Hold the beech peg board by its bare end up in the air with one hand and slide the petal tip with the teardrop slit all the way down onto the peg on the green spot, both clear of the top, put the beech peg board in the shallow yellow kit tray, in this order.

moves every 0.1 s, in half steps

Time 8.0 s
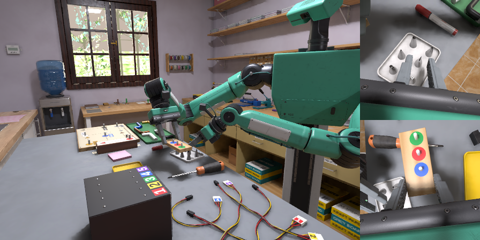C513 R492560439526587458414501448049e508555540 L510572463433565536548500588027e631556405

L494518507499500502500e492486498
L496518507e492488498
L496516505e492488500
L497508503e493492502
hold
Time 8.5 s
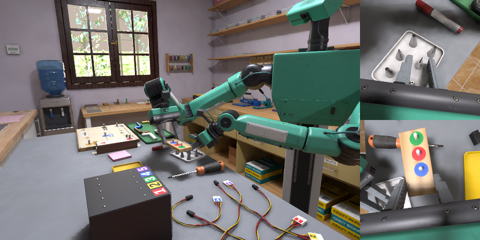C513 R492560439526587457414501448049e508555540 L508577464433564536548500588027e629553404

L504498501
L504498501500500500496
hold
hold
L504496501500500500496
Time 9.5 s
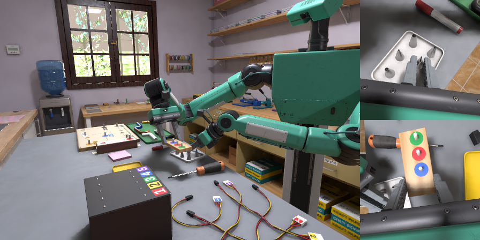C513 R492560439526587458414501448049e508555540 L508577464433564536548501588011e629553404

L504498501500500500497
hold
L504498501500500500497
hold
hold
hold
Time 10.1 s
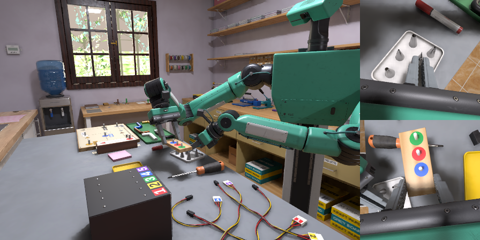C513 R492560439526587457414501448049e508555540 L508577464433564536548500588007e629553404

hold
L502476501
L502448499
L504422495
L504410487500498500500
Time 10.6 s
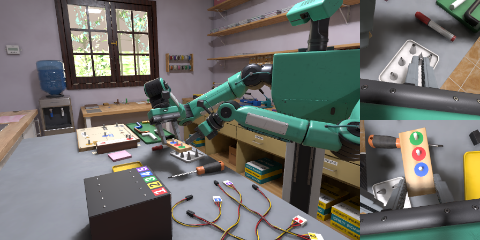C513 R492560439526587457414501448049e508555540 L508565463433564536548500588007e628549402

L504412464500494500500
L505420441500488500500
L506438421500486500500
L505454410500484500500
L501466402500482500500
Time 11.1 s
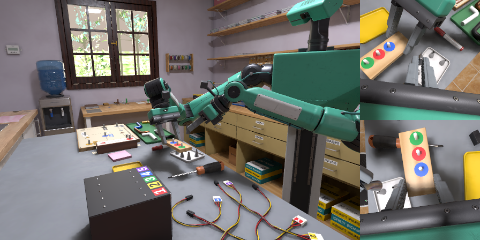C513 R492560439526587457414501448049e508555540 L509548444429565528537500593007e630540394

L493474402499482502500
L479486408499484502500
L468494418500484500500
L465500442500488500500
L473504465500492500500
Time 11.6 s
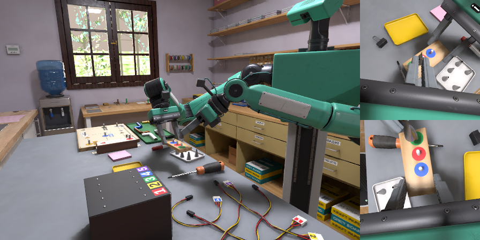C513 R492560439526587458414501448049e508555540 L502546424426564519525500597007e631535390

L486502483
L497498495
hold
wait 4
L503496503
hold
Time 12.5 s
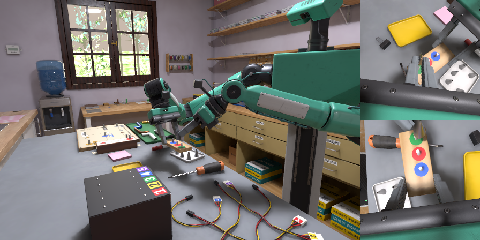C513 R492560439526587458414501448049e508555540 L500547422426564518523500597007e630535391

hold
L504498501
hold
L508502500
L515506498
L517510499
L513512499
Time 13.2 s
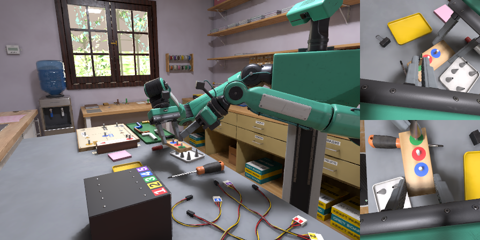C513 R492560439526587457414501448049e508555540 L502548422426564518523500597007e631536390

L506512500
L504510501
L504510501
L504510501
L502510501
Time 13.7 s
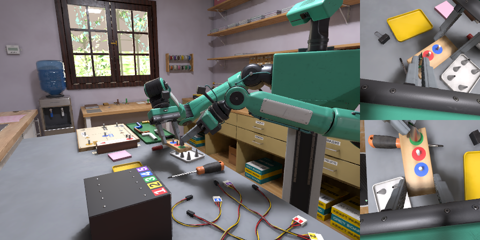C513 R492560439526587457414501448049e508555540 L503552422426564518523500597007e632538390

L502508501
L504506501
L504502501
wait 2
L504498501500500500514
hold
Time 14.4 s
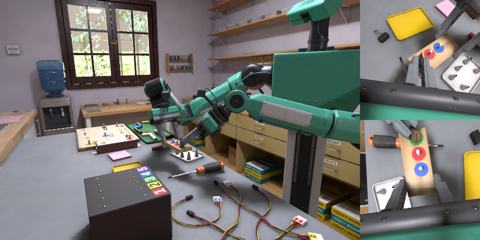C513 R492560439526587458414501448049e508555540 L503553422426564518523500597007e632539390

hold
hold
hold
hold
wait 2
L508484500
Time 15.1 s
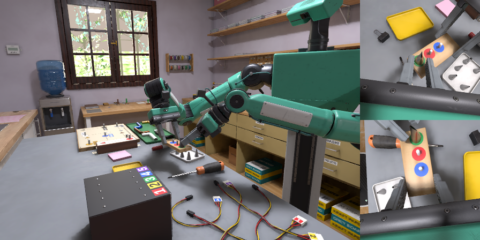C513 R492560439526587457414501448049e508555540 L503554422426564518523500597021e632539390

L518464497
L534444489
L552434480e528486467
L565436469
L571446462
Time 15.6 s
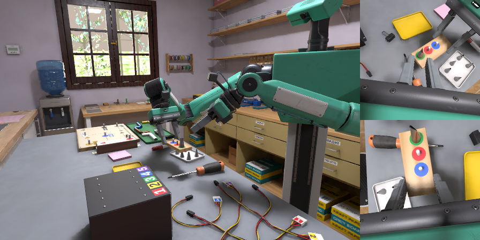C513 R492560439526587457414501448049e508555540 L511542419425564518523500597021e639536383

L567460463500500500529
L553474469
L534486483
L515494492
L504498499
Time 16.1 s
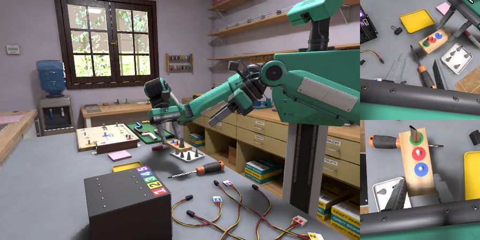C513 R492560439526587457414501448049e508555540 L524535411425564518523500597050e647535376

hold
hold
hold
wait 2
R486498498500502500500
R467500492
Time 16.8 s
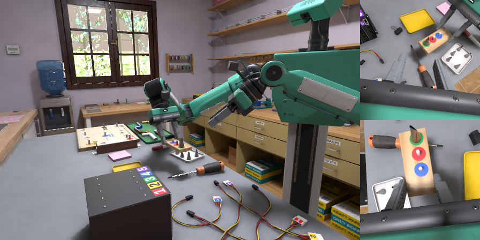C513 R491560439526587457414501449049e508555539 L524535411426564518523500597050e647535376

R451500490498504499500
R441502487498506499500
R434506485500508500500
R428508483500508500500
R428510483499506502500e488496455
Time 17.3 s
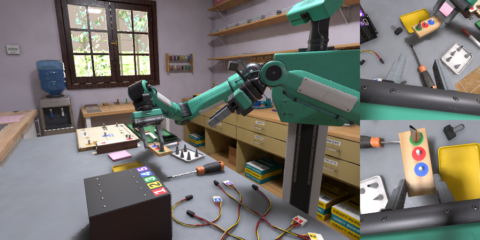C513 R474562435525586456412502453049e505552533 L524535411426564518523500597050e647534376

R426514483499506502500
R428522483500508500500
R432528484500508500500
R445536488
R461542491499504502500
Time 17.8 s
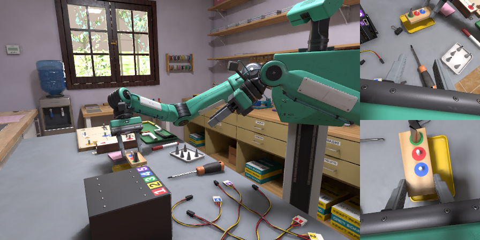C513 R455569431523586455409502458049e502551522 L524535411426564518523500597050e647535376

R478542496
R494538500
R502528501
R504518501
R504512501
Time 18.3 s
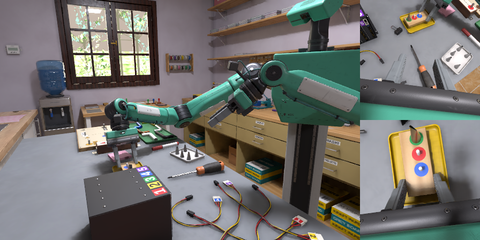C513 R452578430522586454409502459049e503553521 L524535411426564518523500597050e647535376

R504512501
hold
hold
hold
hold
R502498501501500498510
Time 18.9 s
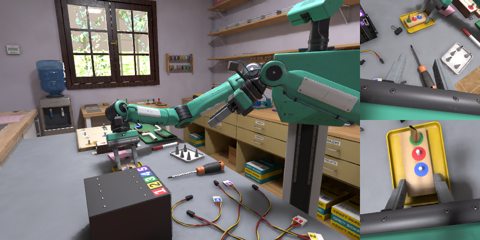C513 R452580430522586454409501459049e504553521 L524535411426564518523500597050e647535376

hold
hold
hold
R503494503
R500474506e498496493
R498450514e493486496
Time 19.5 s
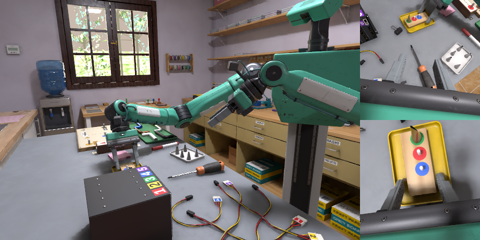C513 R452578431523586454409502459059e503553521 L524535411426564518523500597050e647535376

R502424521e490476505
R510410530e487472515
R526410539e491476531
R540422541500500500521
R539442536e497476547
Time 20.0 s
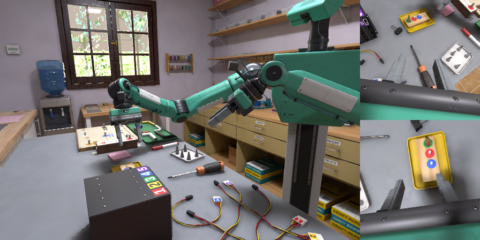C513 R456557439522586454409502459059e501547528 L524535411426564518523500597050e647535376

R532460526e496470543
R519480514e497478524
R509494505
hold
hold
